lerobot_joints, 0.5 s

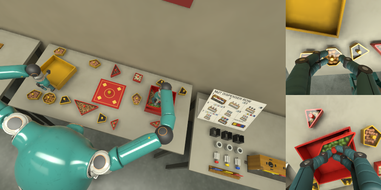R joints 115 74 -104 74 112 -79 -61, 569 -385 117, -1 -1 -100, 17 99 -1, 2, tips 0 -10 145, 12 13 147, -12 5 144. L joints 113 106 -98 132 -80 76 -43, 348 347 105, 1 0 -100, 0 -100 0, 26, tips 0 22 146, 12 -21 146, -12 -20 146. Torso joints 442. Base. Camera 42 -315 1208, 44 4 -89, 37 -92 14
{"right_j1.pos": 115.2, "right_j2.pos": 73.9, "right_j3.pos": -104.5, "right_j4.pos": 74.0, "right_j5.pos": 111.8, "right_j6.pos": -78.6, "right_j7.pos": -61.3, "right_grip.pos": 2, "right_thumb_x.pos": 0.0, "right_thumb_y.pos": -10.3, "right_thumb_z.pos": 144.8, "right_index_x.pos": 11.5, "right_index_y.pos": 12.9, "right_index_z.pos": 146.8, "right_middle_x.pos": -11.5, "right_middle_y.pos": 5.0, "right_middle_z.pos": 143.7, "left_j1.pos": 113.1, "left_j2.pos": 106.3, "left_j3.pos": -97.7, "left_j4.pos": 132.3, "left_j5.pos": -80.4, "left_j6.pos": 76.2, "left_j7.pos": -43.0, "left_grip.pos": 20, "left_thumb_x.pos": 0.0, "left_thumb_y.pos": 22.0, "left_thumb_z.pos": 145.5, "left_index_x.pos": 11.5, "left_index_y.pos": -20.9, "left_index_z.pos": 146.2, "left_middle_x.pos": -11.5, "left_middle_y.pos": -20.5, "left_middle_z.pos": 146.4, "t1.pos": 441.6, "forward.pos": 0.0, "left.pos": 0.0, "turn_left.pos": 0.0}

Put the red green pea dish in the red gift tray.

{"right_j1.pos": 114.5, "right_j2.pos": 74.2, "right_j3.pos": -104.2, "right_j4.pos": 72.9, "right_j5.pos": 111.3, "right_j6.pos": -78.7, "right_j7.pos": -64.0, "right_grip.pos": 0, "right_thumb_x.pos": 0.0, "right_thumb_y.pos": -0.3, "right_thumb_z.pos": 140.8, "right_index_x.pos": 11.5, "right_index_y.pos": -2.1, "right_index_z.pos": 140.8, "right_middle_x.pos": -11.5, "right_middle_y.pos": 2.0, "right_middle_z.pos": 142.7, "left_j1.pos": 113.1, "left_j2.pos": 106.3, "left_j3.pos": -97.7, "left_j4.pos": 132.2, "left_j5.pos": -80.4, "left_j6.pos": 76.2, "left_j7.pos": -43.0, "left_grip.pos": 21, "left_thumb_x.pos": 0.0, "left_thumb_y.pos": 22.5, "left_thumb_z.pos": 145.2, "left_index_x.pos": 11.5, "left_index_y.pos": -21.0, "left_index_z.pos": 146.2, "left_middle_x.pos": -11.5, "left_middle_y.pos": -20.8, "left_middle_z.pos": 146.5, "t1.pos": 441.7, "forward.pos": -0.1, "left.pos": 0.1, "turn_left.pos": 0.0}
